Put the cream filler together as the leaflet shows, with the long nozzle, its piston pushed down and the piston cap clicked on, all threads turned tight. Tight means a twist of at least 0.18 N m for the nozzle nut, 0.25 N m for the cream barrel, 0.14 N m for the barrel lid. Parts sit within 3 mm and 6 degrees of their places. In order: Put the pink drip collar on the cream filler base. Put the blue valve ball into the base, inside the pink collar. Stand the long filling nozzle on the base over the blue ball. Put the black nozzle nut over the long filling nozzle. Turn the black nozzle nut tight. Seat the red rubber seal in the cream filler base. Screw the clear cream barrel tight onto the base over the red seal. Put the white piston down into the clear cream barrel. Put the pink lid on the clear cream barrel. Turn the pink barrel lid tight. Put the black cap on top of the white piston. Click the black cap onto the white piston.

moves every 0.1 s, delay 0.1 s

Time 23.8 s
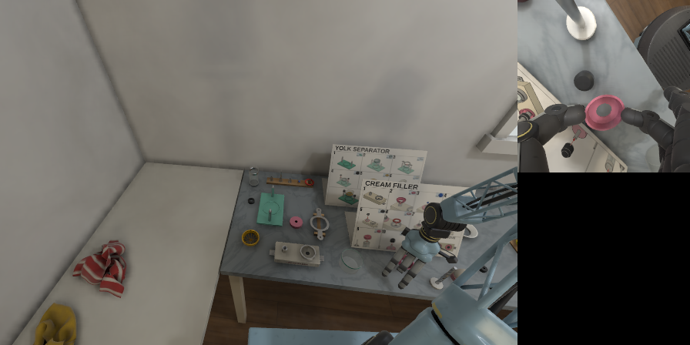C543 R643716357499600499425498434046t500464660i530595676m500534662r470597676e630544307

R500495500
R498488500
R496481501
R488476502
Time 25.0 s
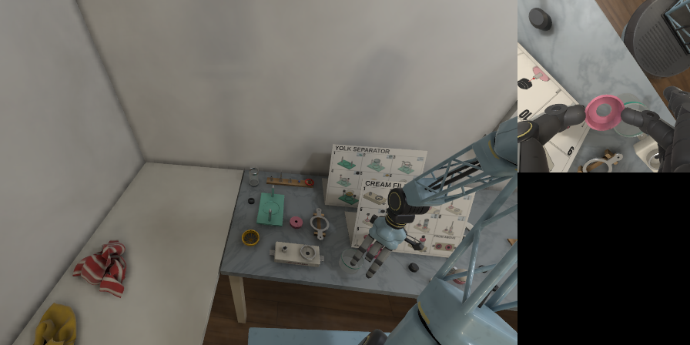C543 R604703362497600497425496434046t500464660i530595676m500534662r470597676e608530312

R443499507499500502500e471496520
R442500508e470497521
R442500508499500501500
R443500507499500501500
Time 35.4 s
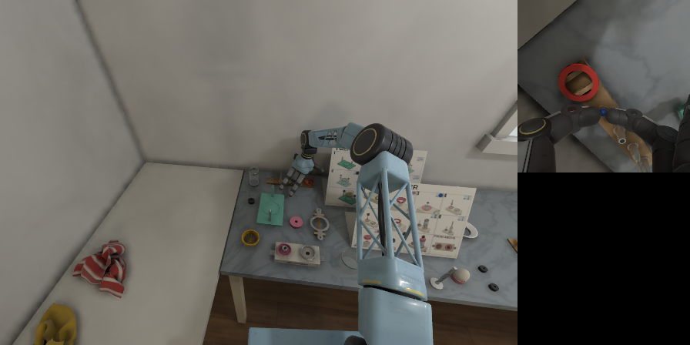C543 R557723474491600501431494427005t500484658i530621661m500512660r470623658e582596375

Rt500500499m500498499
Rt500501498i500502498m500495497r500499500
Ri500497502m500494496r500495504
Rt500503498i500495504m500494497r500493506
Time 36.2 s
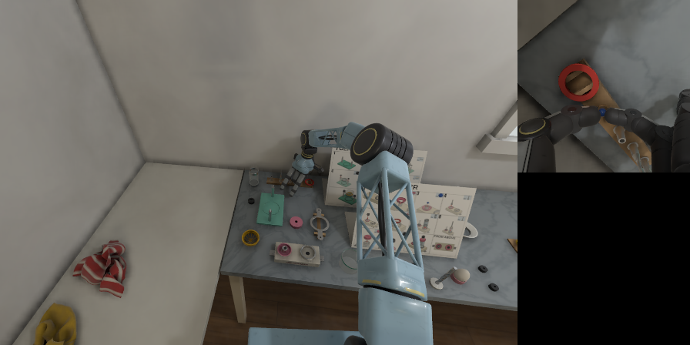C543 R557723474491600501431494427004t500484658i530612667m500511660r470613667e583596375

R500492500i500499501r500496502
R499488500
R499486500r500497502
R500484500r500494503
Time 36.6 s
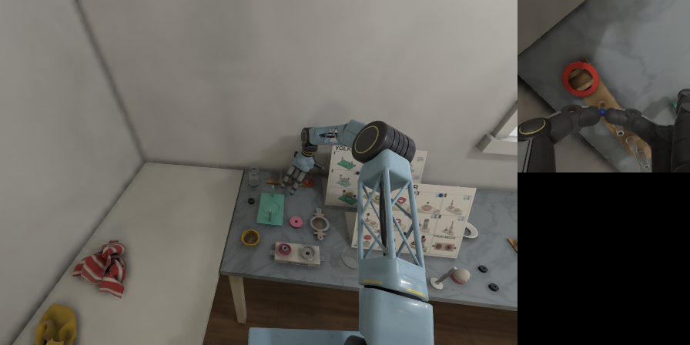C543 R557719474491600501431495427004t500484658i530611668m500511660r470608669e583594374

R500487500
R500492500
R500499499r500497501
hold
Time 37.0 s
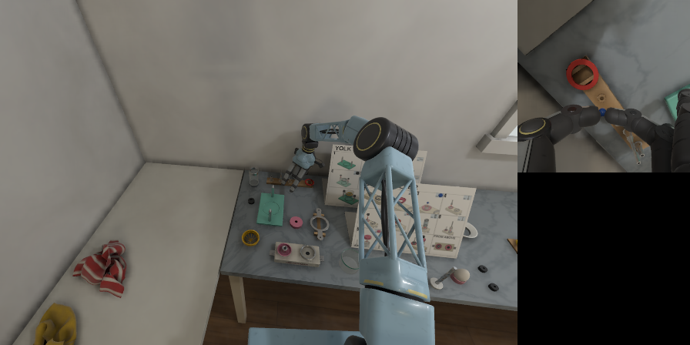C543 R557714474491600501431494427004t500484658i530611668m500511660r470601673e583591373

hold
hold
R500500498
R501499495
R503498486500501500500
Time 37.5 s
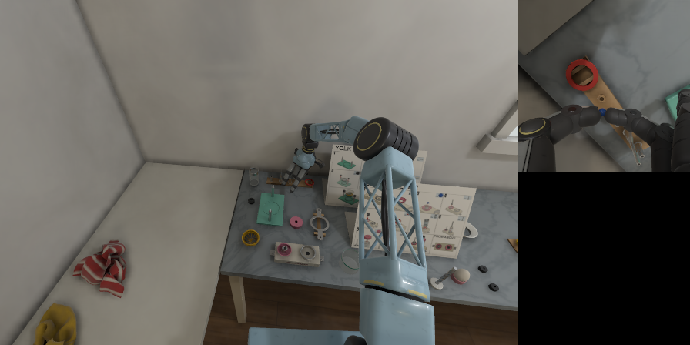C543 R557715473491600501431494427004t500484658i530611668m500511660r470600673e583590373

R504497476
R505495464500502500500
R506494455500502500500
R505494449500502500500
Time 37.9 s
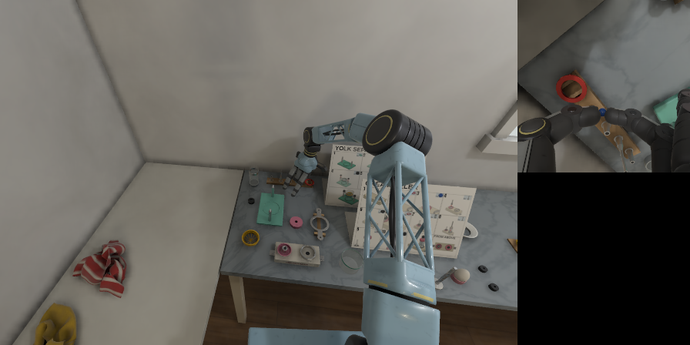C543 R558713461491600501430495429004t500484658i530611668m500511660r470600673e587577366

R503494446500502500500
R501494445499502500500
R498493446499502500500
R495494446499503500500
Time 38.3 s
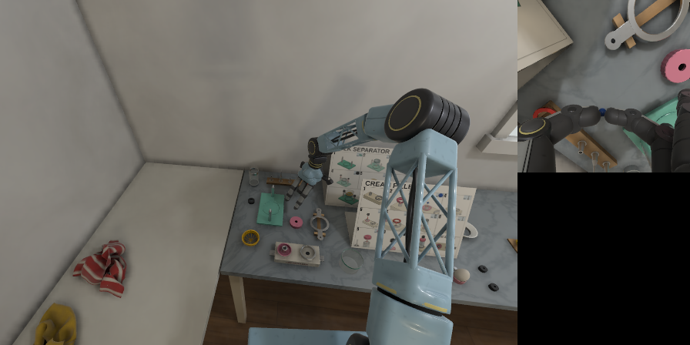C543 R559711442492600502428496431004t500484658i530611668m500511660r470600673e590564359

R492494447499503501500
R488494447499502501500
R485494448499502500500
R481494449499502500500
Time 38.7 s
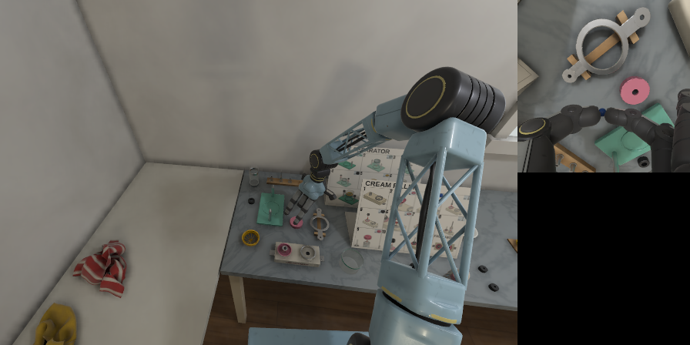C543 R555709416491600503425495434004t500484658i530611668m500511660r470600673e586547347

R478494450498503500500
R477494452
R474494453499502500500
R470494455499502500500
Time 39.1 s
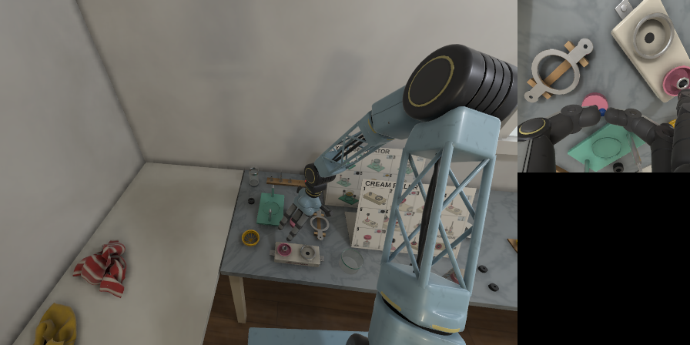C543 R546706395492600502423495437004t500484658i530611668m500511660r470600673e577537339

R469495457499502500500
R470498461499502500500
R473500466500502500500
R479503475
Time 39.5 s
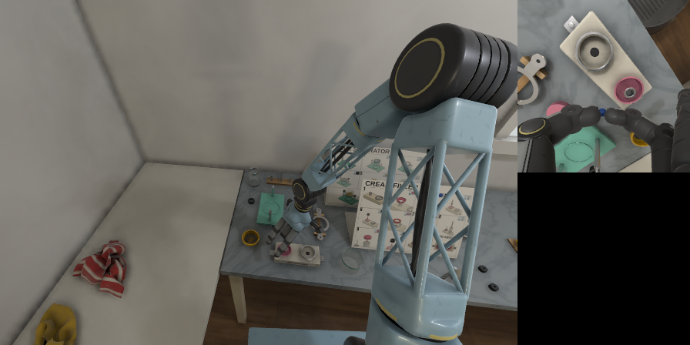C543 R533705378492600503421495440004t500484658i530611668m500511660r470600673e564531335

R486505483499501500500
R493506491
R497504497
hold
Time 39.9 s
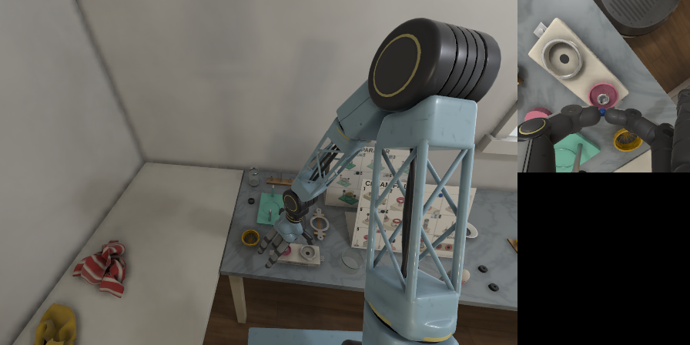C543 R528706372492600502420495441004t500484658i530611668m500511660r470600673e560530335

hold
R500500500
hold
R500501500
R500509500
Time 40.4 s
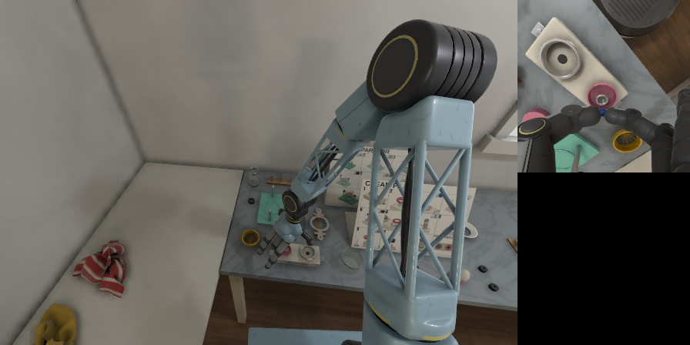C543 R528707372492600502420495441004t500484658i530611668m500511660r470600673e560531335

R499516501
R499517501
R501512501
R501507500
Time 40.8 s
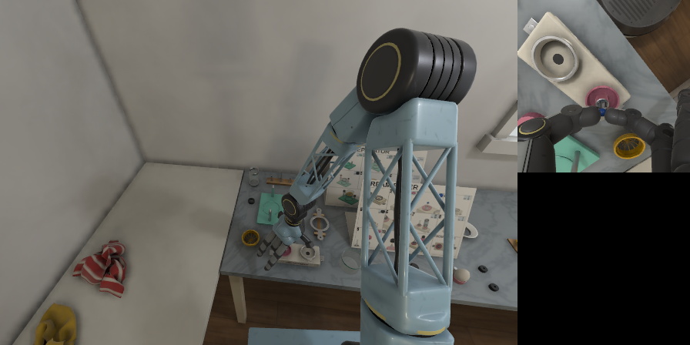C543 R527713372492600502420495441004t500484658i530611668m500511660r470600673e557535340

R500504500
hold
hold
hold
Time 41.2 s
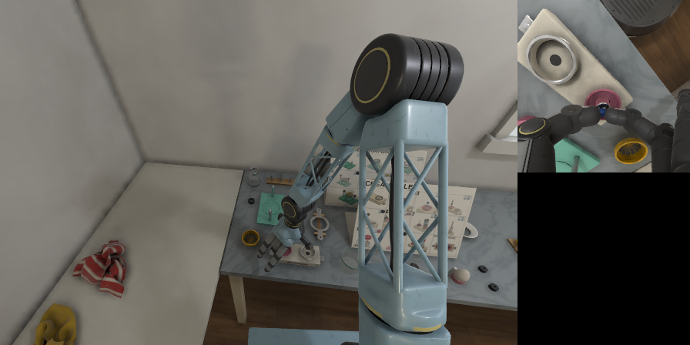C543 R527714372492600502420495441004t500484658i530611668m500511660r470600673e556536341

Rt500502499m500497499
Rt500501500m500499500
Rt500499500m500501500
hold
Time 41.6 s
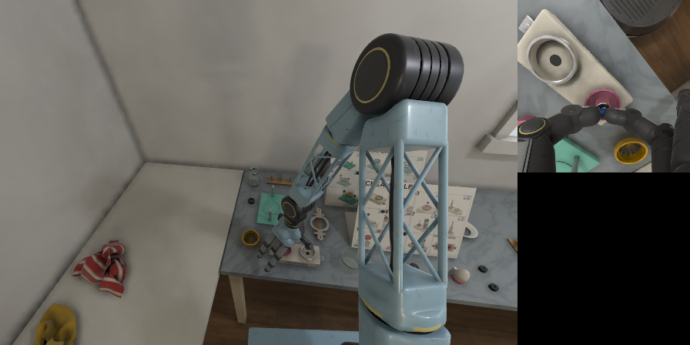C543 R527714372492600502420495441004t500484658i530611668m500511660r470600673e556536341

Rt500498500m500502500
Rt500496500i500506496m500505500r500510494
Rt500493500i500508494m500508500r500515491
Rt500490500m500511500r500515491
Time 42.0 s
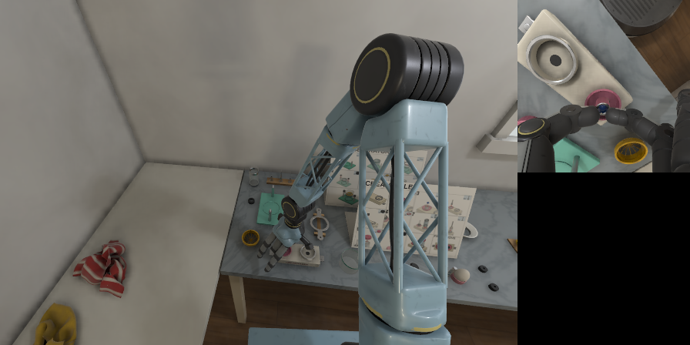C543 R527714372492600502420495441008t500482658i530612668m500513660r470601673e556536341

Rt500493500i500505496r500512492
Ri500505495r500510493
Ri500505495r500508493
Ri500505496
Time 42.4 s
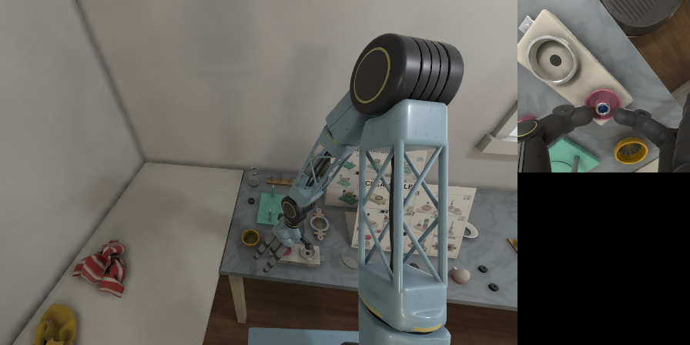C543 R527714372492600502420495441027t500474658i530619662m500524660r470621660e556536341

Ri500508493r500502498
Rr500505496
R500498500i500504496r500505496
R500494500
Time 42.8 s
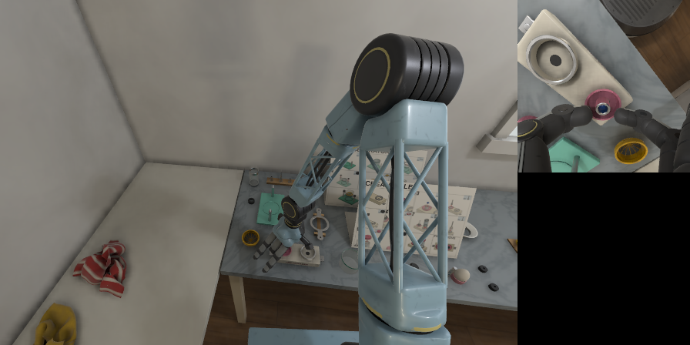C543 R527714372492600502420495441028t500473658i530624658m500524660r470621660e556536341

R500487499
R500480499
R500480500
R500487501
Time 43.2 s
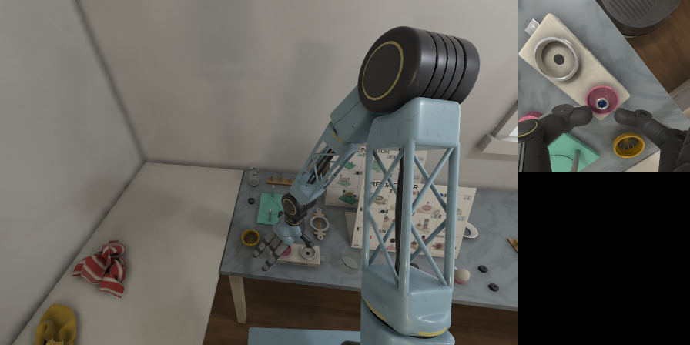C543 R527709372492600502420495441028t500473658i530625657m500524660r470623658e559532337

R500491503
R500489506
R501486514e508496494
R501486525e511500498
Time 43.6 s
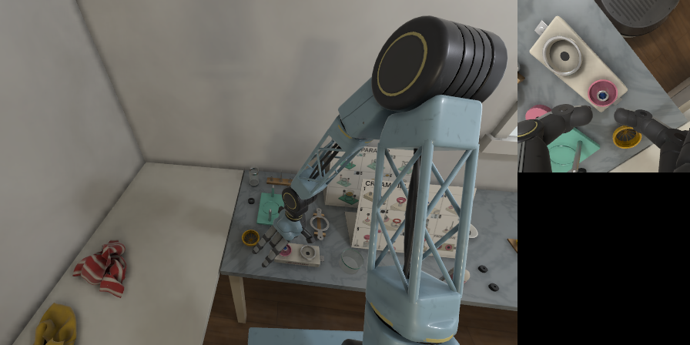C543 R527703374492600502420495441028t500473658i530625657m500524660r470623658e562529333

R502489538e513506506
R502494547499500501500e513513515
R502498552e512518521
R501500555
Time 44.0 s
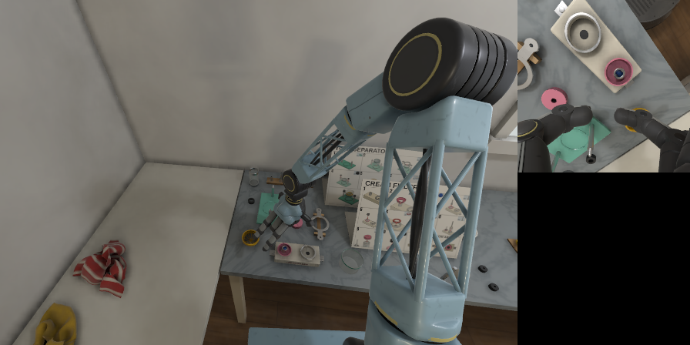C543 R528699390491600501420494441028t500473658i530625657m500524660r470623658e568534338

R502500556500500500500
R503499555500501500500
R503500555500501500500
R502500555
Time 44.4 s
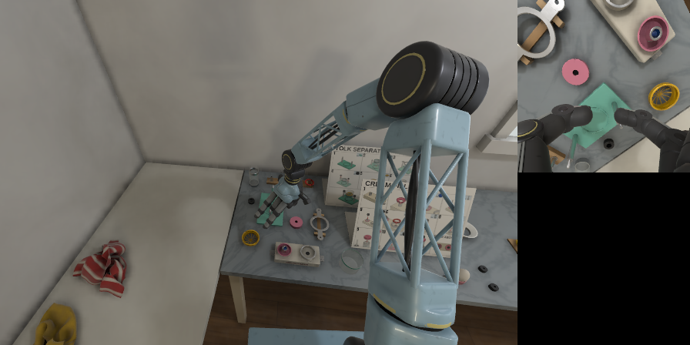C543 R529699414491600500419493441028t500473658i530625657m500524660r470623658e571544348

R502500556500500500500
R502500555
R502500555500500500500
R501500555
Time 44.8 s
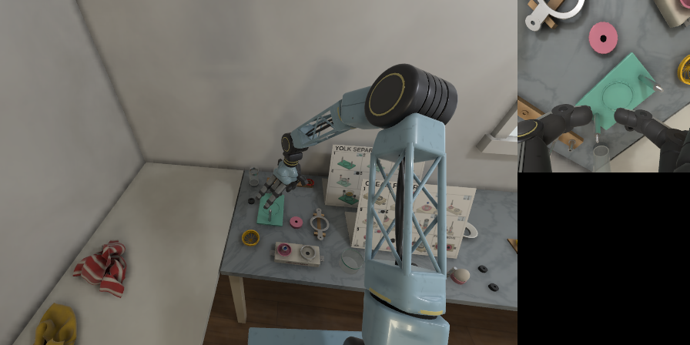C543 R530699434491600499419492441028t500473658i530625657m500524660r470623658e572553356

R501500555500501500500
R501500555
R502501553
R502504548501500500500
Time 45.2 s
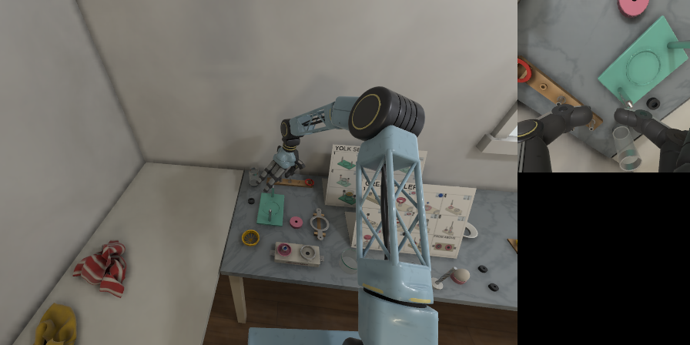C543 R531698461491600498419491442028t500473658i530625657m500524660r470623658e569573369

R501507539500500500500
R501508528
R501507517
R500504507
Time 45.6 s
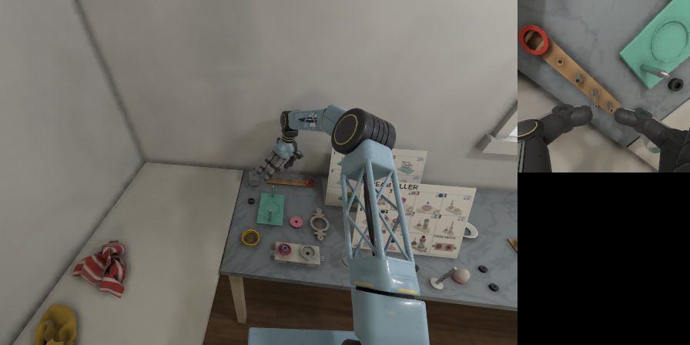C543 R532701474490599496419490442028t500473658i530625657m500524660r470623658e566585374

R500503502
hold
hold
hold
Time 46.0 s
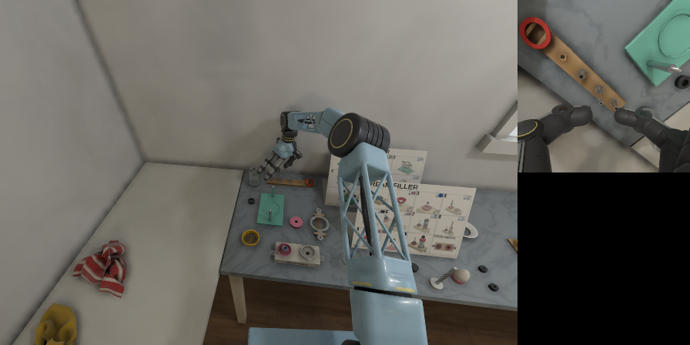C543 R532702477491600497419491442028t500473658i530625657m500524660r470623658e565588376

R500517500
R500534500
R500541501
R500533501
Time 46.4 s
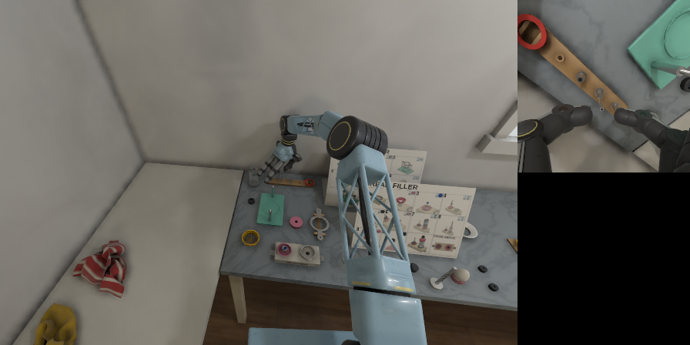C543 R532712477491600497419491442028t500473658i530625657m500524660r470623658e565595378

R499527500
R499523499
R500518499
R501511500
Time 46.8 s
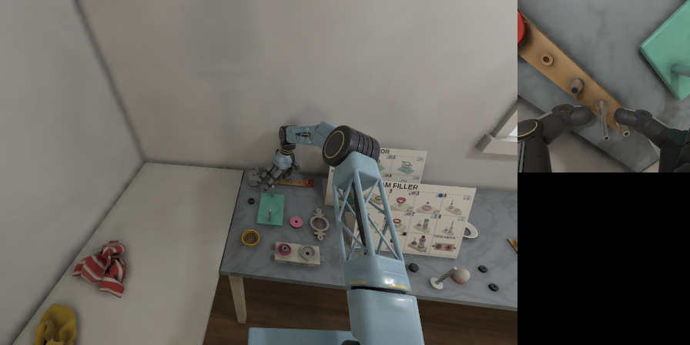C543 R531722477491600497419491442028t500473658i530625657m500524660r470623658e564600379

R500507500
hold
R499503499
hold
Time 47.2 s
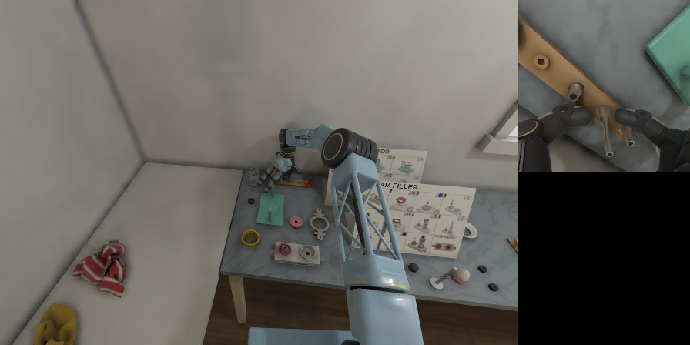C543 R532725477491600498419492442027t500474657i530625657m500524660r470623658e564602380

R499503499
hold
Rt500501501m500498500
R499499499t500504501m500494500
R499496499
R500495499t500504500m500494499
Rt500504500m500494500
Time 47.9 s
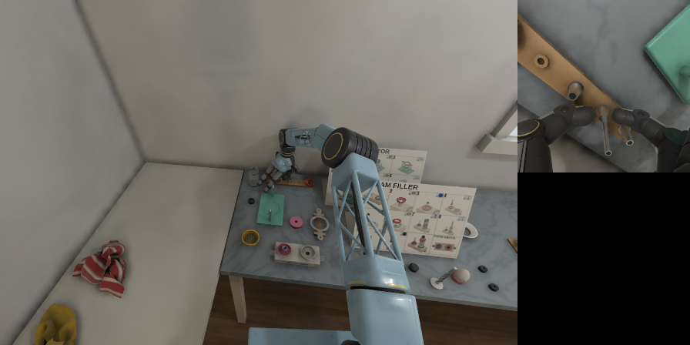C543 R532724477491600498419491442019t500477658i530625657m500519660r470623658e564601379

R501499500m500495500
Rt500503500m500495500
Rt500504500m500495500
Rt500504500m500499500
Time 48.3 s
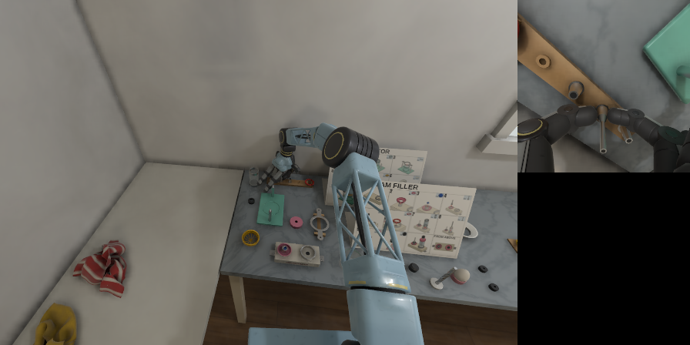C543 R532723477491600498419491442011t500480658i530625657m500514661r470623658e564601380

Rt500501499i500499501m500497498r500501499
Rt500502497i500494505m500493495r500498502
R500499500t500503497i500493506m500490494r500493506
R500497500t500504497i500492506r500491508
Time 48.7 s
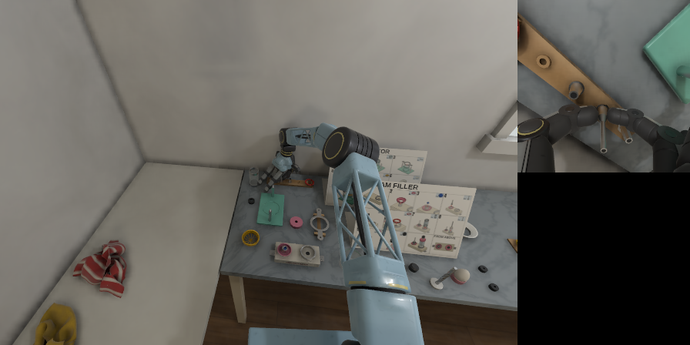C543 R532723477491600498419491442010t500481658i530624658m500514660r470623659e564601380

R500494500t500505498i500492506r500490508
R500492500i500492506m500492496r500492506
R499489500i500492505r500493505
R499485500i500492505r500496503
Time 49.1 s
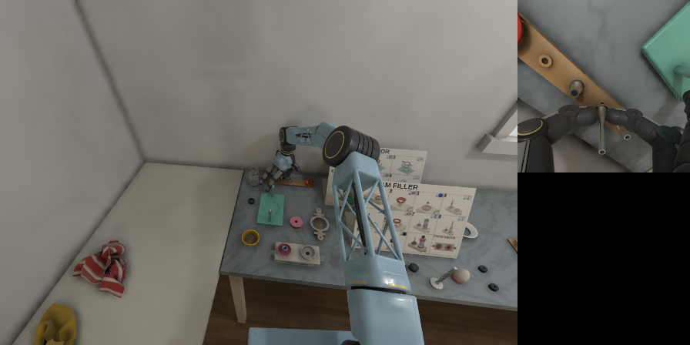C543 R532721477491600498419491442008t500481657i530613666m500512659r470611668e564599379

R500482500i500492505
R501483499i500492505
R501489500i500492505
R500495500i500491504
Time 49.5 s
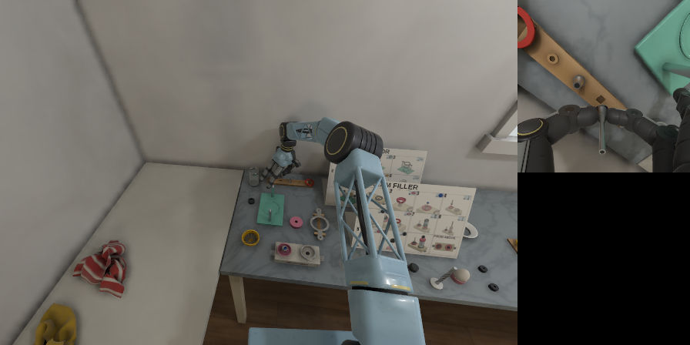C543 R532714477491600498419491442008t500481657i530603672m500513659r470608670e565594378

hold
hold
R500498500
R500495500
